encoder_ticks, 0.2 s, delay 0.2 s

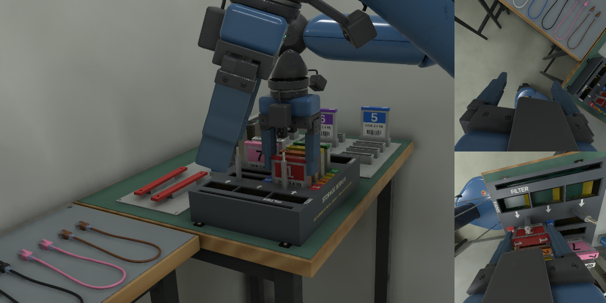R joints -29 24 72 0 -97 -61, 516 31 92, 0 1 -100, 100 0 0, 70. L joints 24 0 131 0 -111 0, 421 368 238, 31 14 -94, 41 -91 0, 94. Torso joints 830. Base. Camera 181 714 352, 54 -79 -29, -83 -55 -7
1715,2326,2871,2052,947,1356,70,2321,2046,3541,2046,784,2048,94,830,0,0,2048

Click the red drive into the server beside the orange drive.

1715,2320,2874,2053,951,1356,60,2320,2050,3540,2045,780,2048,94,829,0,0,2048
